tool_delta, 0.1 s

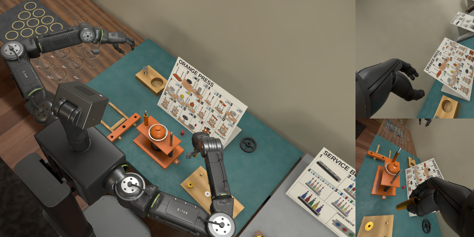R 140 1337 677, 0 100 -1, -21 1 98, 11, tips 13 25 105, 20 49 105, 5 49 106, -9 35 47, -18 35 43. L -168 1246 1113, 41 91 8, -89 42 -19, 34, tips 13 -16 105, 20 -62 105, 5 -63 106, -8 -34 55, -18 -33 49. Base. Camera 1622, 4 85 52, 100 -5 0

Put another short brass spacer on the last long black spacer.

R544542455500501497489t501515495i499493497m499493497r500500500l501499501 L500500500t500500500i500500500m500500500r500500500l500500500 B500500500
